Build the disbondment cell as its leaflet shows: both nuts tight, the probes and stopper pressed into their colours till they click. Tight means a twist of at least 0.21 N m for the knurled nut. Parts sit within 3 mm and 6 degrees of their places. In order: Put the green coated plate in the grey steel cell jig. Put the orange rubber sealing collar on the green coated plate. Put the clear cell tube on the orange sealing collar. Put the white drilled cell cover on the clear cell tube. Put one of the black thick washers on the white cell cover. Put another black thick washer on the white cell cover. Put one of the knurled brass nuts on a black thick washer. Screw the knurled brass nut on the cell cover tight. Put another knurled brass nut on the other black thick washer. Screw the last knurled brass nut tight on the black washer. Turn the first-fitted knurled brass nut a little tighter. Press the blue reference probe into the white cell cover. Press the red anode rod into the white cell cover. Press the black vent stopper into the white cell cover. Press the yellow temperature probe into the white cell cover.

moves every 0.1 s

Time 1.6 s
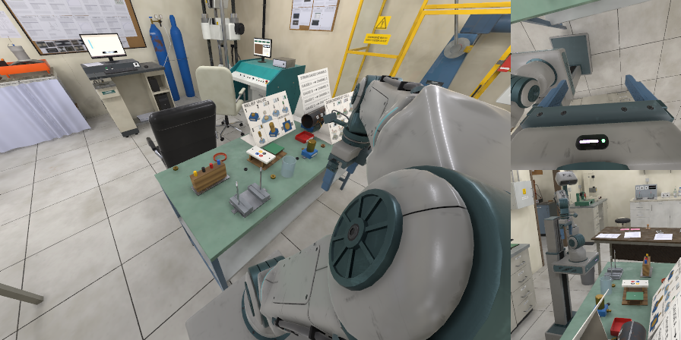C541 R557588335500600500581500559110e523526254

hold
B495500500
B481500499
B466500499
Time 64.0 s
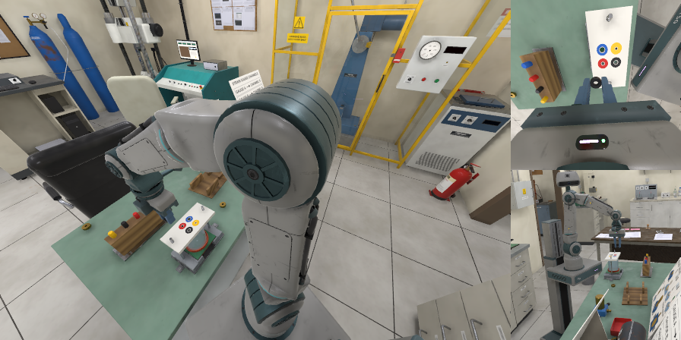C541 R432614317499600500587501451021e506523282

R507487471
R503495484
R501501493
R501505496
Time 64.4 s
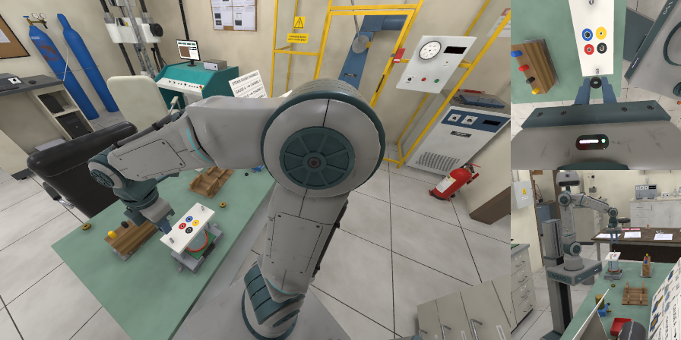C541 R434611308500600500587500451021e514523285

R501509497
R500511499
R500507500
R500503500
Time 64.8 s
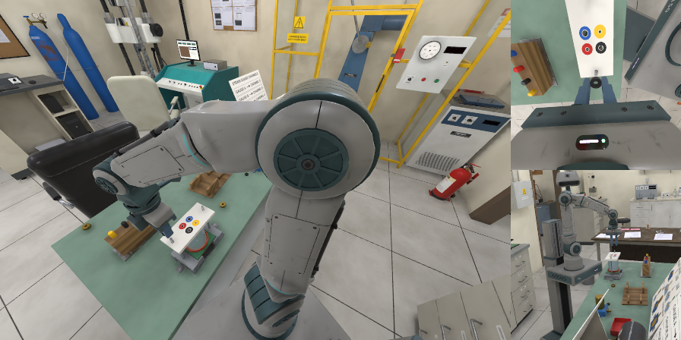C541 R434615308500600500587500451021e512523284

hold
hold
R500509500
R501517500
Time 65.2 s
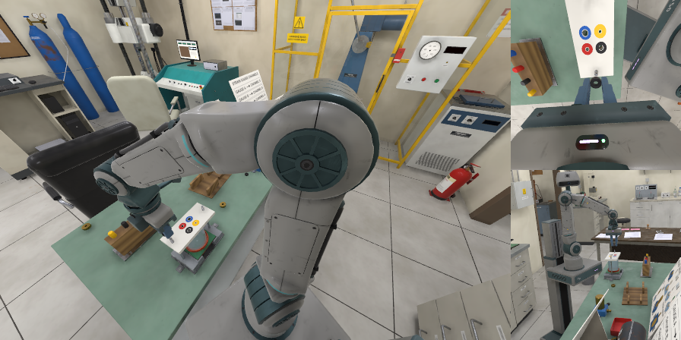C541 R434616307500600500587500451021e511523284

R500519500
R500516500
R501512500
R501508500
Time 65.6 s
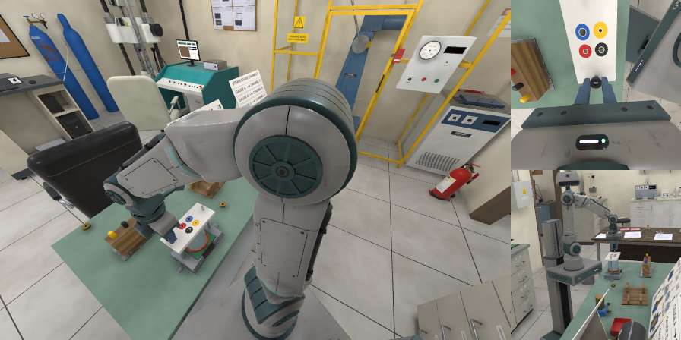C541 R434623307500600500587500451021e508523282

R500504500
hold
hold
hold
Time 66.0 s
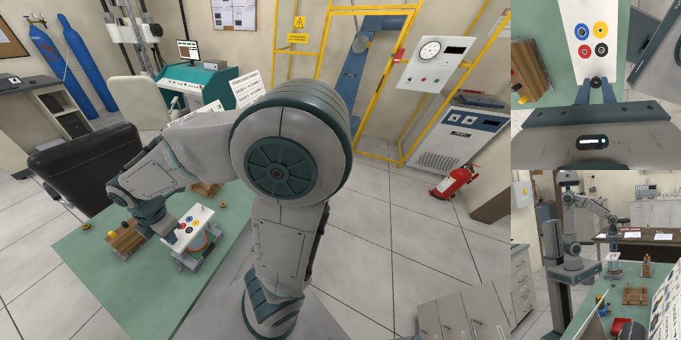C541 R434625307500600500587500451021e507523282

R500506500
R500512500
R500511500
R501506500
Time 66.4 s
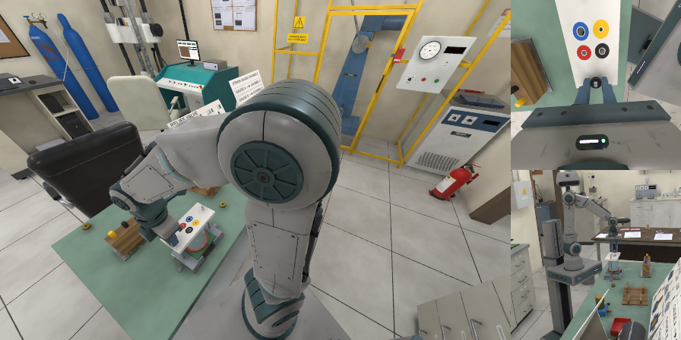C541 R434628307500600500587500451021e504523281

R501503500
R500501500500500500511
hold
hold
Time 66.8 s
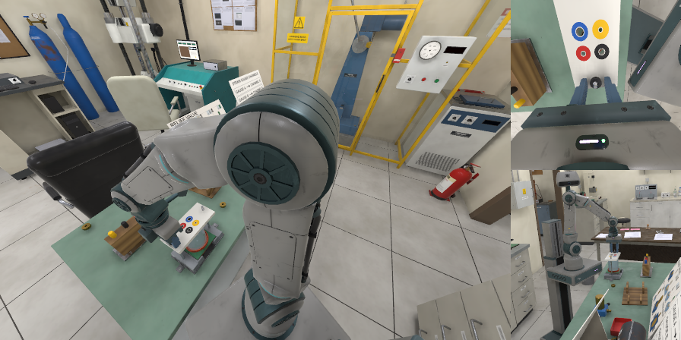C541 R434629307500600500587500451032e504523281

hold
hold
hold
R500488500
R500476501
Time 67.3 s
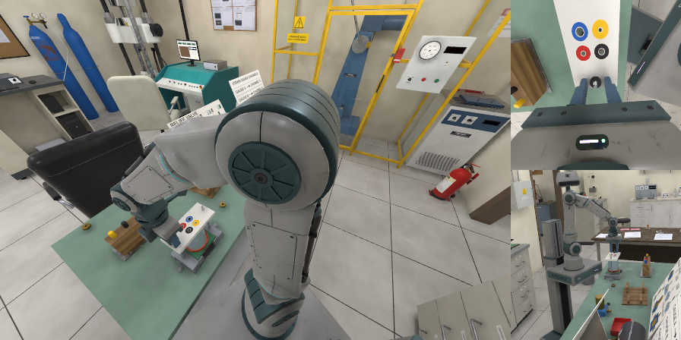C541 R434627307500600500587500451032e505523281

R502473503
R503478507e515500509
R505484512
R508489519500499500500
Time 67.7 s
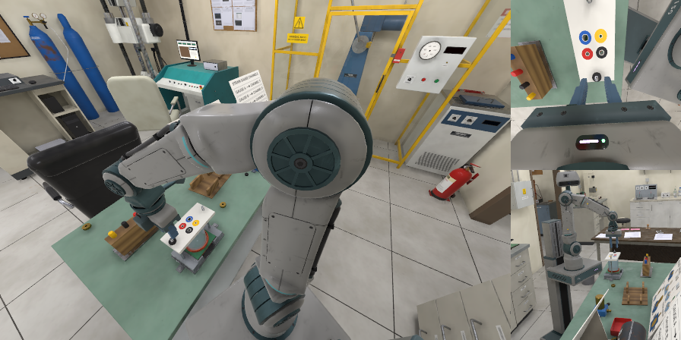C541 R435618310500600500587500451032e512523285

R514495532
R519500544500499500500
R522506549
R522511549500498499503
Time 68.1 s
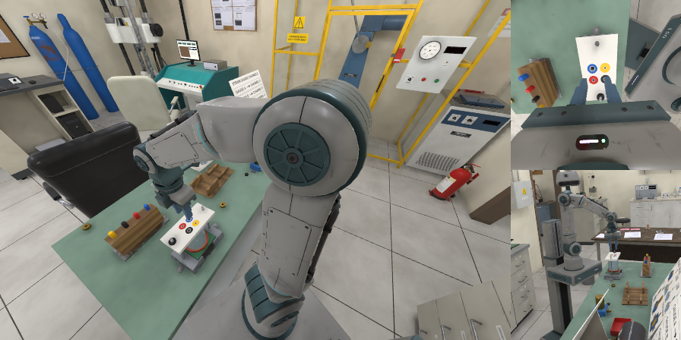C541 R443617327499600500588500452032e511523285

R521514549
R521516549501498500500
R522517549e443507494
R522517549501499500503e439512503
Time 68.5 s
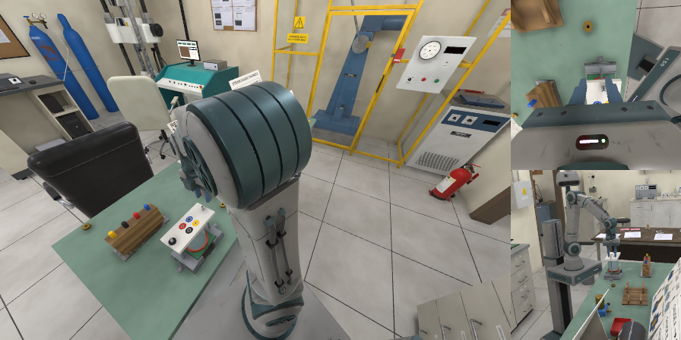C541 R452624348499600499589500454035e492524282

R520517549501498499500
R521518549
R522518549500498500500
R522518548500498500504
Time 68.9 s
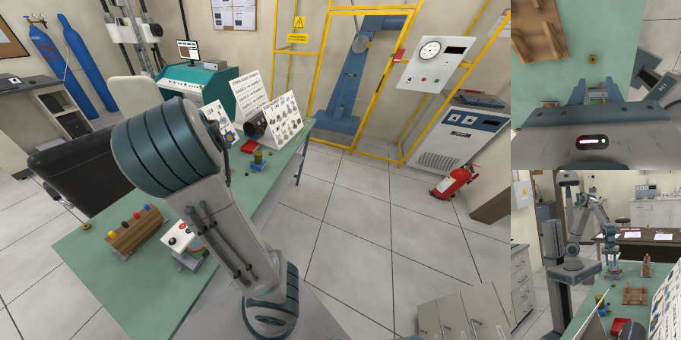C541 R461632369500600500590500456038e472531292

R521518548
R521517548501498500500
R521517548
R520518548501498500500e491526544
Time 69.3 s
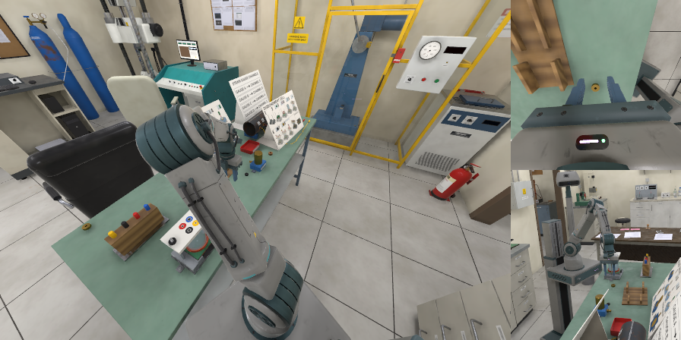C541 R470639390500600500591500458042e465541312

R520519548
R519520547500498500500
R520522546
R519523545501499500500
